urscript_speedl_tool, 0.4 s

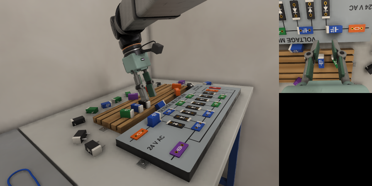R 15 155 479, 26 95 -19, -64 1 -77, 29. Base. Camera 256, -3 30 95, 100 9 0

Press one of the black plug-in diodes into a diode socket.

speedl(in_tool([-0.140, -0.127, -0.026, -0.04, -0.62, 0.00]), a=5)
rq_move(176)
set_base([0.000, 0.000, 0.000])
